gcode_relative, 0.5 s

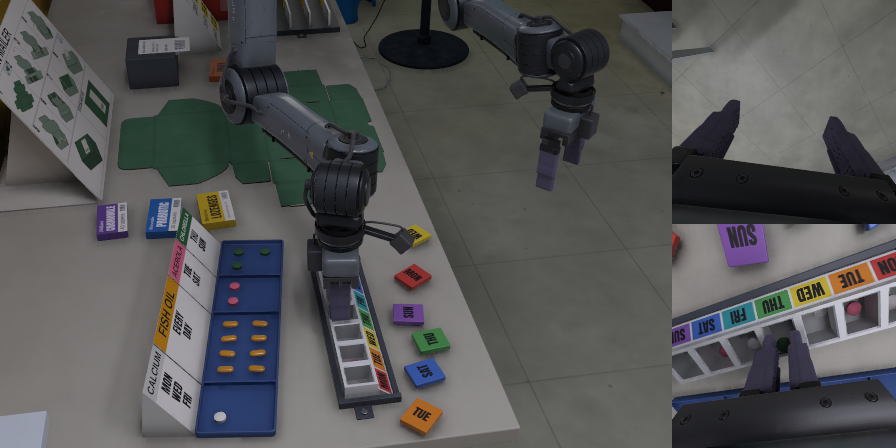R 367 -468 845, 0 0 -100, 62 -78 0, 15. L 492 -16 905, 0 0 -100, 0 100 0, 94. Base. Camera 925 -1210 1669, -49 64 -59, 80 61 0

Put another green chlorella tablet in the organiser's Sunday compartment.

T1 G91 G1 X0.0 Y0.0 Z0.0 A0.0 B0.0 C0.0 S23.4
